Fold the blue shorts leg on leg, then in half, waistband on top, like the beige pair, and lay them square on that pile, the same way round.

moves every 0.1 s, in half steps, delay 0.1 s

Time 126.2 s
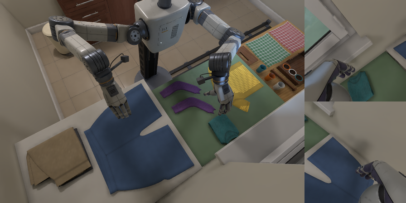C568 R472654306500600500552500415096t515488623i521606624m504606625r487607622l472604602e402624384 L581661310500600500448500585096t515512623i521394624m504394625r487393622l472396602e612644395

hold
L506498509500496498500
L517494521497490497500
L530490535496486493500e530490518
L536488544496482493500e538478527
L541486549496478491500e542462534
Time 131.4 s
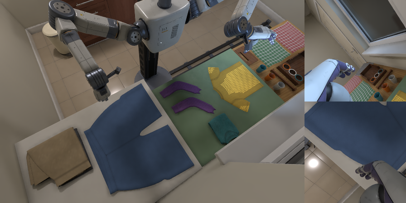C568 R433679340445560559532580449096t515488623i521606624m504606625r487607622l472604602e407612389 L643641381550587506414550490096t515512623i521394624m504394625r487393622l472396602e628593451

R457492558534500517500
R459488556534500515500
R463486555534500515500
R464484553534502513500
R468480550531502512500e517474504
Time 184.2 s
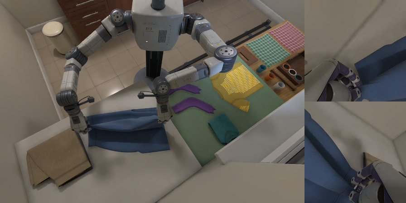C568 R414709290500600503523503403000t518543622i523559626m504558625r488552622l472553609e391679390 L518696300500600503477497597000t518454622i523440626m504446624r488449621l472447609e590635355

L504516483
R500502498500500500500
hold
hold
hold
hold
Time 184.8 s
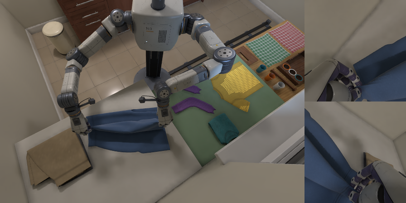C568 R414710288499600503523503403000t518543622i523559626m504558625r488552622l472553609e393680388 L519699297499600504477496597000t518454622i523440626m504446624r488449621l472447609e589636355

R499494506 L497488513
R497488515 L493476526498500500500
R495480524498500498500 L490464539
R492478530496500499500 L490460547498500498500
R491476533496500499500e473486534 L488454552
R493476534496500499500 L487450556
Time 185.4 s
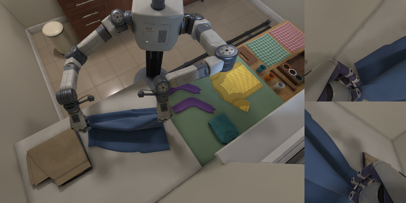C568 R414707292499600502522502403000t518543622i523559626m504558625r488552622l472553609e390679392 L518694303499600503477497597000t518454622i523440626m504446624r488449621l472447609e590633356

R491472537496500499500 L486446558500500500500
R492472539496500499500 L486448560e501462514
R490470539496500499500 L484444561498500500500e497458515
R492470539496500499500 L485446563
R491470537 L485446563
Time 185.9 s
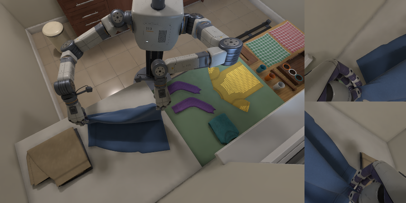C568 R412701300500600498522498403000t518543622i523559626m504558625r488552622l472553609e384676400 L514682316499600501477498597000t518454622i523440626m504446624r488449621l472447609e590624359

R493472534497500497500 L486448558500500498500
R493476532498500498500 L487452554
R492478530496500499500 L488456550
R493478526 L489462543
R494482522498500498500 L491470535500500500500
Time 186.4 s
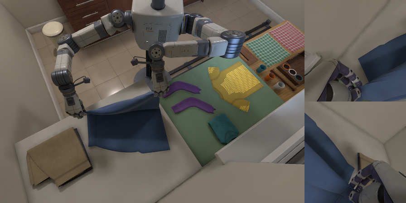C568 R410694309501600494522494403000t518543622i523559626m504558625r488552622l472553609e378672410 L511669331500600500477500597000t518454622i523440626m504446624r488449621l472447609e589616362

R499494506 L497488513
R503506493 L504508489e502500502
R504514481502500502500 L508526470
R505518474504500501500 L510534461
R506520472 L510538459
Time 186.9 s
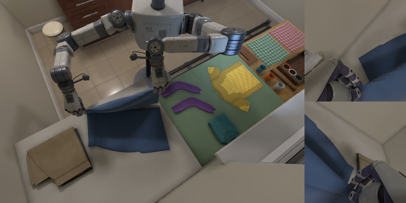C568 R410693309501600494522494403000t518543622i523559626m504558625r488552622l472553609e378672410 L511668332500600500477500597000t518454622i523440626m504446624r488449621l472447609e588615362

R506522472504500501500 L511538455502500500500
R506522470 L512540452
R507522468504500501500 L512542450
R507524468504500501500 L514546450500500502500
R509526467504500501500 L512546448
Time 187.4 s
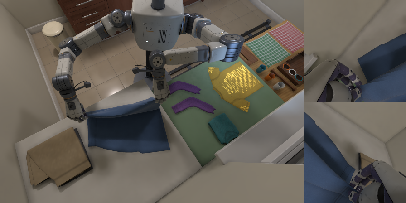C568 R411698303501600497522497403000t518543622i523559626m504558625r488552622l472553609e382675402 L513678321500600502477498597000t518454622i523440626m504446624r488449621l472447609e590622359

R507524468504500501500 L513546448e504526491
R507524468 L512544450502500500500e500524492
R506524468502500502500 L512542450e500524492
R508524470502500502500 L511542455e500526492
R506518472504500501500 L511538457
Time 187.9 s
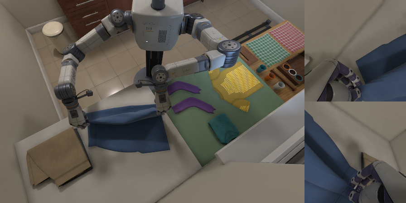C568 R413705294500600501523501403000t518543622i523559626m504558625r488552622l472553609e388678393 L516689308500600503477497597000t518454622i523440626m504446624r488449621l472447609e590630356

R507518476 L510534461500500502500
R506516478502500502500 L509528465
R504514483 L508524472
R502508489 L504516483
hold
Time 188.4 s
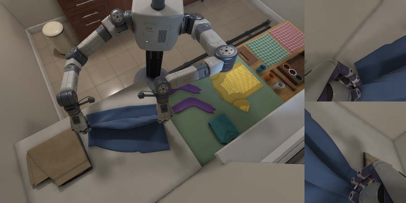C568 R414709289499600503523503403000t518543622i523559626m504558625r488552622l472553609e392679389 L518696300499600504477496597000t518454622i523440626m504446624r488449621l472447609e590634355

R500500500500500500500
R500498500
L500500500
hold
hold
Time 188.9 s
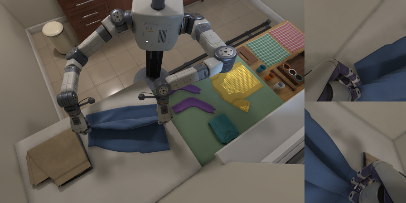C568 R414709289499600503523503403000t518543622i523559626m504558625r488552622l472553609e392680389 L518697299499600503477497597000t518454622i523440626m504446624r488449621l472447609e589635355

R501500496502500500500 L501500496
R502502491 L502502491
R503502487 L505504485
R503504485 L504506481502500500500
R503504483 L504506479
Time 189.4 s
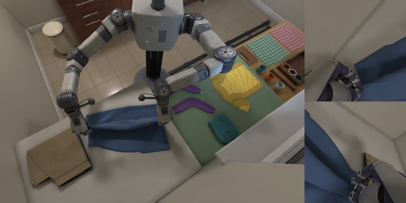C568 R415709287499600504523504403000t518543622i523559626m504558625r488552622l472553609e394679386 L519697297499600503477496597000t518454622i523440626m504446624r488449621l472447609e589636355

R504504481 L504506481
R504504481502500502500 L506506480
R504502483 L506506480500500502500
R505502485 L504506483
R502502489 L503504485
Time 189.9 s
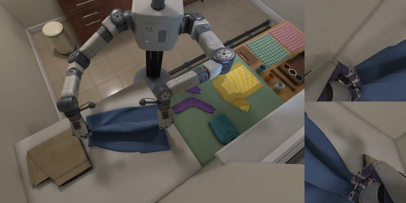C568 R416710283499600505523505403000t518543622i523559626m504558625r488552622l472553609e397679383 L520699293499600504477496597000t518454622i523440626m504446624r488449621l472447609e588637354

R501502494
hold
hold
hold
R501502496504500501500 L502506491504500499500
R501506494508500500500 L505512485508500500500
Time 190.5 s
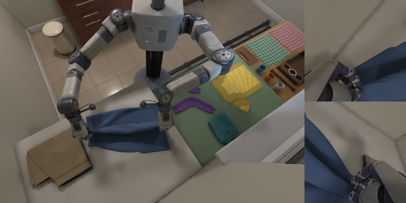C568 R416711282499600505523505403000t518543622i523559626m504558625r488552622l472553609e398679382 L520699291498600505477495597000t518454622i523440626m504446624r488449621l472447609e588638354

R502508489511500502500 L505520476511500502500
R502512489513500503500 L506522472513500503500
R503512487515500505500 L506526472515500505500e482518494
R502516489517500504500 L506528472515500505500
R502518489517500504500 L506532472515500505500
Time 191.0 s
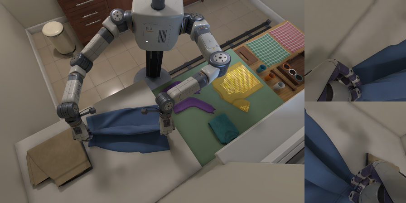C568 R416713280497599514523514404000t518543622i523559626m504558625r488552622l472553609e403677376 L521703286497599514477486596000t518454622i523440626m504446624r488449621l472447609e585642353

R502518491519500504500 L506536470517500504500
R504518491520500506500 L506538470517500504500
R502518491520500506500 L506540472517500503500
R502518491517500504500 L505538474515500503500
R500518492515500503500 L505536476515500503500
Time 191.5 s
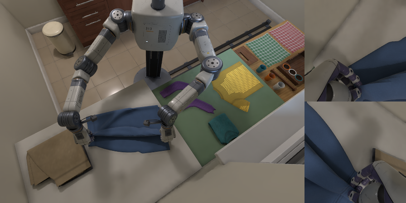C568 R417717279493595529522530407000t518543622i523559626m504558625r488552622l472553609e413673368 L523712280494596527478472593000t518454622i523441626m504446624r488449621l472447609e578649351

R503516493511500504500 L506534478513500503500
R503516495509500504500 L504532481511500504500
R501512496507500503500 L503528483509500502500
R499512496507500503500 L503524487507500503500
L502514491504500501500
